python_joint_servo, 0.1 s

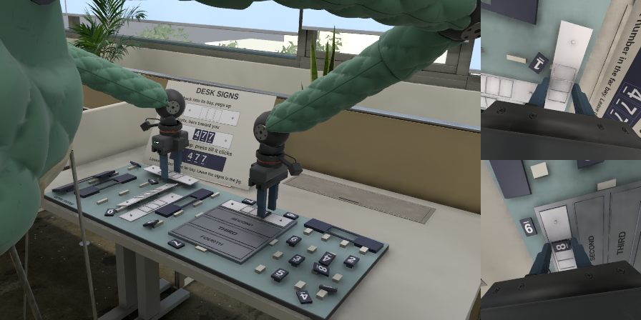R joints 82 64 -123 110 69 -54 -6, 604 -418 47, 0 1 -100, -87 50 0, 39. L joints 76 7 -110 68 84 -65 -55, 826 -120 41, -1 0 -100, 87 -50 -1, 44. Torso joints 818. Camera -483 -436 560, 94 8 -34, 9 -100 3
right.servo_j([1.434, 1.122, -2.144, 1.928, 1.210, -0.942, -0.105])
right.gripper.move(0.039)
left.servo_j([1.325, 0.125, -1.921, 1.190, 1.469, -1.127, -0.962])
left.gripper.move(0.044)
torso.move(0.818)

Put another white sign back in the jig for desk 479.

right.servo_j([1.454, 1.167, -2.134, 1.980, 1.207, -0.975, -0.071])
right.gripper.move(0.027)
left.servo_j([1.348, 0.131, -1.915, 1.247, 1.457, -1.147, -0.914])
left.gripper.move(0.038)
